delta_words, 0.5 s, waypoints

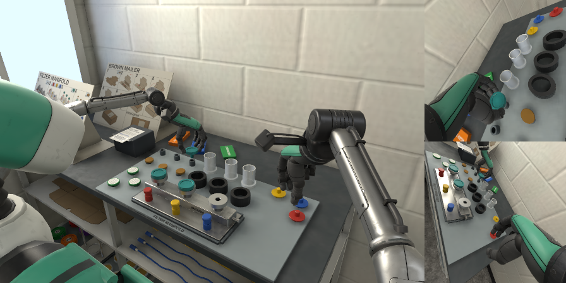R 155 378 508, 1 100 0, -9 0 100, 34, tips 15 22 124, 24 71 126, 6 72 125, -10 40 66, -22 39 60. L -82 485 904, 0 100 0, -96 0 -28, 39, tips 15 -19 124, 21 -73 125, 4 -73 126, -12 -66 122, -28 -68 110. Base. Camera 564, -1 45 89, 100 2 0

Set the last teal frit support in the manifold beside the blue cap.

R right 0 close 1t500500500i500500500m500500500r500500500l500500500 L right 29 up 43 near 100 ccw 3 close 15t500489498i500504499m500506498r500500500l500500500 B500500500
